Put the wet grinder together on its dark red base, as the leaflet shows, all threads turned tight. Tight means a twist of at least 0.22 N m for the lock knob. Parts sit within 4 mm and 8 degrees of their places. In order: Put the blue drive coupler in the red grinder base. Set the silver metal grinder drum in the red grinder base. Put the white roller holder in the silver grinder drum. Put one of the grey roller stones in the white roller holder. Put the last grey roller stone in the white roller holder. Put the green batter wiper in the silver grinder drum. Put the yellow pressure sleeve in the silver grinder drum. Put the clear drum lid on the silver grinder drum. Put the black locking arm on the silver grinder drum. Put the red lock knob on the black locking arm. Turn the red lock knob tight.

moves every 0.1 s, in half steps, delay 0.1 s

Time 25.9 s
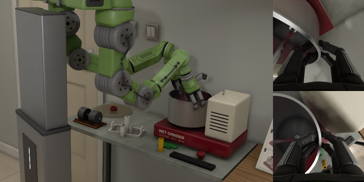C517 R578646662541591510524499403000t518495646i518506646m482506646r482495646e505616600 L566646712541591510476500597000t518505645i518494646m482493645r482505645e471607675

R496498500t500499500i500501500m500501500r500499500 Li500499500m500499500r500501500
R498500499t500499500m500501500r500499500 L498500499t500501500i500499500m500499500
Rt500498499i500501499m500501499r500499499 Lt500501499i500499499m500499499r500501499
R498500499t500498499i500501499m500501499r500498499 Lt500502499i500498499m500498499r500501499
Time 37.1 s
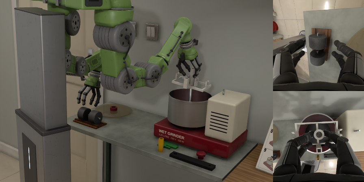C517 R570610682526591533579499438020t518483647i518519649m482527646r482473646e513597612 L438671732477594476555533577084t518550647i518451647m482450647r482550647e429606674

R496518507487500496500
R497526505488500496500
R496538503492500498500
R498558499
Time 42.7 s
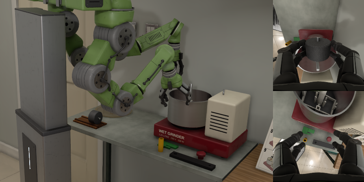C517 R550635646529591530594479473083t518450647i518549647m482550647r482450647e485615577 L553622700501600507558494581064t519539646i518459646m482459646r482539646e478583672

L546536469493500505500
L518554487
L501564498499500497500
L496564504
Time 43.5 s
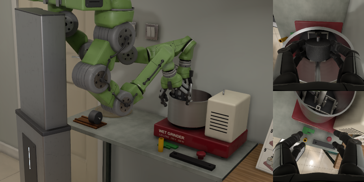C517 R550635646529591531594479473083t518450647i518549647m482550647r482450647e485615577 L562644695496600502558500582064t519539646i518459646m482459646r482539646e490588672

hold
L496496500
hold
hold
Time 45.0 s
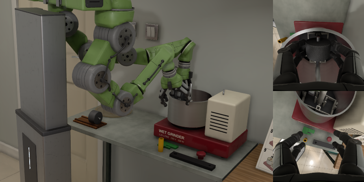C517 R550635646529591531594479473083t518450647i518549647m482550647r482450647e485615577 L561645695497600503558500582064t519539646i518459646m482459646r482539646e489589672

L496508498498500499500
L496514498
L497518501
L497526501
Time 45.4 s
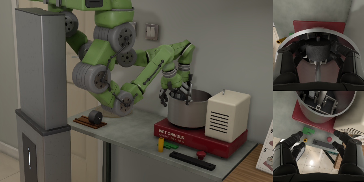C517 R550635646529591531594479473083t518450647i518549647m482550647r482450647e485615577 L561648695497600502558500582064t519539646i518459646m482459646r482539646e489591672

L496536498
L496534498
L498526499
L499516502501502498500
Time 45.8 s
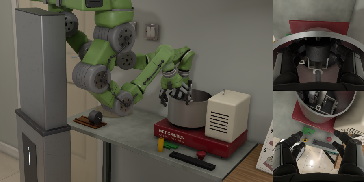C517 R550635646529591531594479473083t518450647i518549647m482550647r482450647e485615577 L561656695497600502558500582064t519539646i518459646m482459646r482539646e489594672

L500512500
L498504499
hold
hold
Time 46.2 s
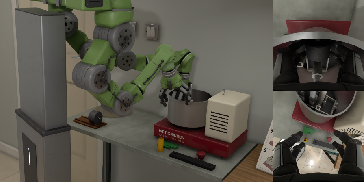C517 R550635646529591531594479473083t518450647i518549647m482550647r482450647e485615577 L562659695498600502559500581064t519539646i518459646m482459646r482539646e489594672

hold
L496500500t500480496i500530494m500530494r500470493
Lt500501500i500501500m500501500r500500501
L496498500i500499500m500499500r500501500
Lt500501500i500499500m500499500r500501500
Lt500501500i500499500m500499500r500501500
L498496499t500502500i500498500m500498500r500502500
L498476499t500509500i500492500m500492500r500508500
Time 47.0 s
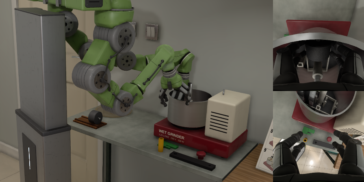C517 R550635646529591531594479473083t518450647i518549647m482550647r482450647e485615577 L561659695498600502558500581070t519542646i518456647m482456647r482542647e489595672

L498452499i500492500m500492500r500508500
L498436499t500506500i500495500m500496500r500506500
L496426500i500499500
L496422500i500501500
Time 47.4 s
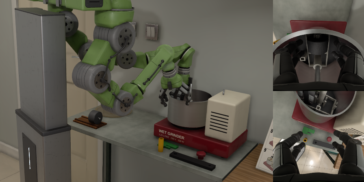C517 R550635646529591531594479473083t518450647i518549647m482550647r482450647e485615577 L562650695498600502559500581085t519550646i518449647m482449647r482550647e489592672

L495424502
L483434512
L463448524502500501500
L434460543503498499500
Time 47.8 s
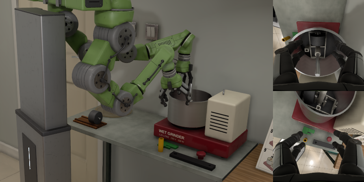C517 R550635646529591531594479473083t518450647i518549647m482550647r482450647e485615577 L560634696498600502559499581085t519550647i518450647m482450647r482550647e488585673

L410464560504494496500
L396470571506484492500
L391474575505474489500
Re502502501 L389478575506466487500e415514509
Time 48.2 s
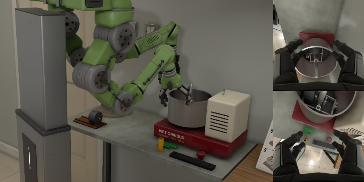C517 R550635646529591531594479473083t518450647i518549647m482550647r482450647e485615577 L543626708502600506553494584085t519550647i518450647m482450647r482550647e474588675

L389482575507458486500
L390484573508456484500
L390486573508456484500
L389484570508456484500
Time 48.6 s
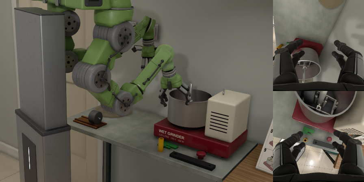C517 R550635646529591531594479473083t518450647i518549647m482550647r482450647e485615577 L519622725512598513525484595085t519550647i518450647m482450647r482550647e455594676

R497500501 L388484567505456485500
R480506513 L385484566505456485500
R462514528502500501500 L383484560506454487500
R440522544503496504500 L381482555505454489500
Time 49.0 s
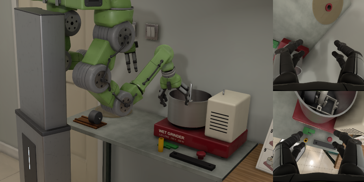C517 R548636647529591531594479473083t518450647i518550647m482550647r482450647e485616577 L495618740519595523491479597085t519550647i518450647m482450647r482550647e442600676

R423528556503490504500 L380482552505456489500
R412532566502482505500 L377482546504456491500
R407534570502476505500 L376482539504456493500
R405536569500470504500 L375480536504456496500
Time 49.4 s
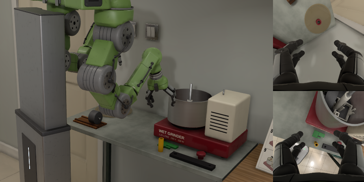C517 R532642659524591533596482479083t518450647i518550647m482550647r482450647e484618577 L469614752519593532458478588085t519550647i518450647m482450647r482550647e433603676

R407536570501468503500 L374480533504456497500
R406536572500466500500 L375480532503456499500
R405536571499464497500 L375480532502458501500
R404534568496460494500 L375480532503458504500
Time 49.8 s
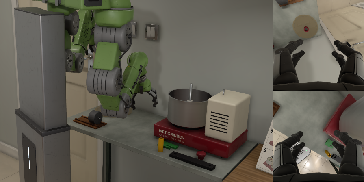C517 R511650675515592537599483502083t518450647i518550647m482550647r482450647e484620583 L442609760510591539431478569085t519550647i518450647m482450647r482550647e426602677

R400532566496458491500 L373478531504458504500
R395528564494458486500 L373478531504462506500
R393526558493456483500 L376480530501468507500
R390524555491454482500 L383480529502478505500
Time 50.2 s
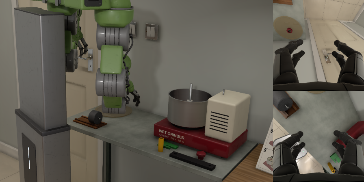C517 R489658691511593536592476532083t518450647i518550647m482550647r482450647e482620593 L414605767496591542414476545085t519550647i518450647m482450647r482550647e420599683

R388522554489452481500 L394482525500486504500
R387522551487452480500 L420484518500492504500
R392522547489456481500 L447488512
R406524541491466487500 L473494505
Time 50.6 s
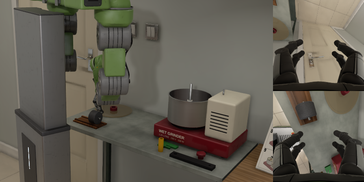C517 R465663703514594532571468563083t518450647i518550647m482550647r482450647e474616608 L391602773489591540410474535085t519550647i518450647m482450647r482550647e413595691

R425524534493478492500
R457524523497488496500
R484524514
R497516505
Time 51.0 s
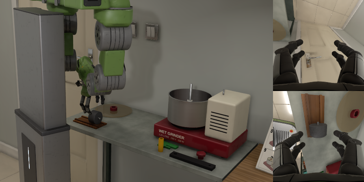C517 R448669711516594529555467577083t518450647i518550647m482550647r482450647e465611619 L388601774488591541410473535085t519550647i518450647m482450647r482550647e412594692

R500506500
hold
hold
R501498498
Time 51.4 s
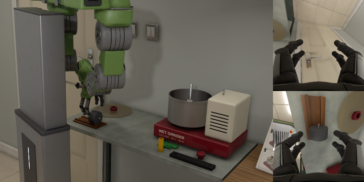C517 R448672712515594529555467577083t518450647i518550647m482550647r482450647e465611620 L388601774488591541410473535085t519550647i518450647m482450647r482550647e412594692

hold
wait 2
R502498496 L501498494
hold
R502498496 L503498495
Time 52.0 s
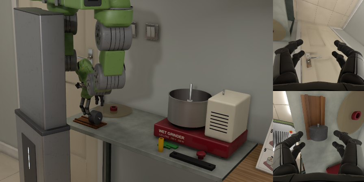C517 R448672712515594529555467577083t518450647i518550647m482550647r482450647e465611620 L388601774488591541410473535085t519550647i518450647m482450647r482550647e412594692

hold
hold
hold
R504522504t500506500i500496500m500495500r500505500
R508544511
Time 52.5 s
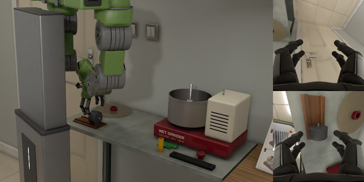C517 R448672712515594529555467577083t518450647i518550647m482550647r482450647e465611620 L388601774488591541410473535085t519550647i518450647m482450647r482550647e412594691

R510546512i500495500m500495500r500505500 L499498497
R508538511i500495500m500495500r500505500
R505528507i500495500m500495500r500505500
R504518502i500495500m500495500r500505500
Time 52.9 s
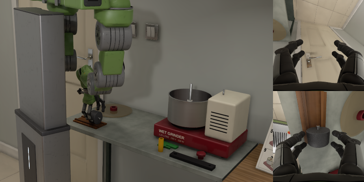C517 R450681715515594529555467577073t518456647i518545647m482544647r482456647e465611623 L388601774488591541410473535085t519550647i518450647m482450647r482550647e412594692

R500506500t500504500i500495500m500495500r500501500
R501502498i500500499m500499500
Rt500501500i500498500m500498500r500502500
Rt500514498i500477496m500477496r500524497
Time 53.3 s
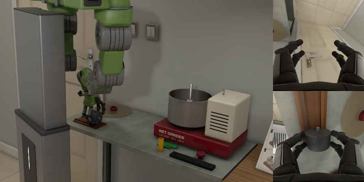C517 R451684715515594529555467577069t518457647i518542646m482542647r482457646e465611624 L388601774488591541410473535085t519550647i518450647m482450647r482550647e412594691

Rt500529493i500457487m500457487r500544487
Rt500540487i500446477m500445477r500556477
R499496497r500555477 Lt500497500i500503500m500503500r500498500
R499480497 Lt500492500i500508500m500508500r500492500
R501460498 Lt500488500i500512500m500512500r500489500
R509446500 Li500512500m500512500r500489500
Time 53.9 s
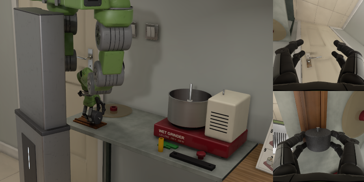C517 R451683715515594529555467577064t518459646i518539646m482540646r482459646e465611624 L388601774488591541410473535079t519547647i518452647m482453647r482548647e412594692

R521444497503502499500 Lt500494500i500512500m500512500r500488500
R548444497504508502500 Lt500493500i500512500m500512500r500488500
R578444501506518505500 Lt500489500i500512500m500512500r500488500
R597442501511534510500 Lt500488500i500512500m500512500r500487500
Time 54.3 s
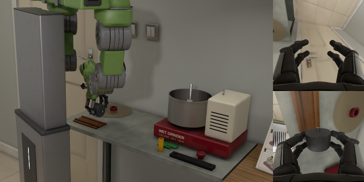C517 R456672715515594530557466575064t518459646i518539646m482540646r482459646e468611622 L388601774488591541410473535054t519537647i518467647m482467647r482534647e412594691

R608438502513548515500 Lt500488500i500505500m500505500r500494500
R611436501513558518500 Lt500495500i500505500m500505500r500494500
R612438500513562520500 Lt500499500i500502500m500502500r500498500
R614438501513562522500 Lt500493498i500513496m500513496r500486496
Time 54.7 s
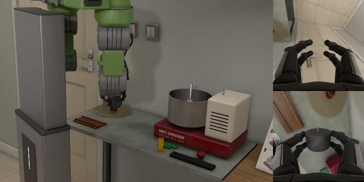C517 R479659716516593533582469549064t518459646i518539646m482540646r482459646e477611619 L389601774488591541410473535031t519523647i518476647m482477647r482523647e412594691

R613438502513564522500 Lt500498500i500501500m500501500r500499500
R614438501512564521500 Lt500493498i500509497m500509497r500491497
R614438496511564523500 Lt500502501i500495502m500495502r500505502
R613436493508566524500 Lr500504501
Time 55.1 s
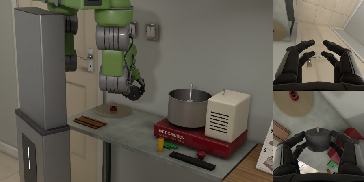C517 R504647717515593534599483502064t518459646i518539646m482540646r482459646e487608621 L388601774488591541410473535021t519519646i518483645m482483645r482517646e412594691

R612436491505566525500
R610434485504568524500
R607432482501570525500
R605432474499572524500
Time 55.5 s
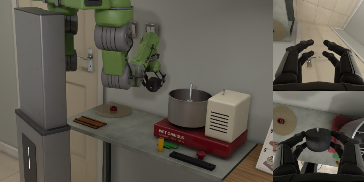C517 R530634715513594531588503452064t518459646i518540646m482540646r482459646e499601626 L388601774488591541410473535026t519521647i518479647m482479647r482520647e412594691

R604430467497574523500
R599430458494576521500
R594428451492578521500
R585428437491580518500
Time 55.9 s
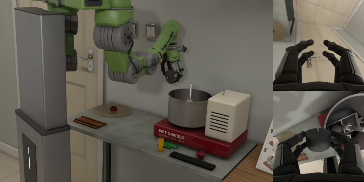C517 R553620709510597521546514413064t518459646i518540646m482540646r482460646e513587631 L388601774488591541410473535026t519521647i518479647m482479647r482520647e412594691

R578430427490582515500
R573444420488580514500
R570466417489576513500
R559508426489564508500
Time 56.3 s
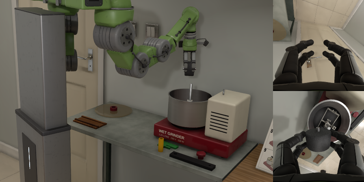C517 R571606694506599509484510402064t518459646i518540646m482540646r482460646e524573630 L388601774488591541410473535026t519521647i518479647m482479647r482521647e412594691

R547548441489550504500
R531582460491534500500
R516600477492520498500
R504594488496508500500
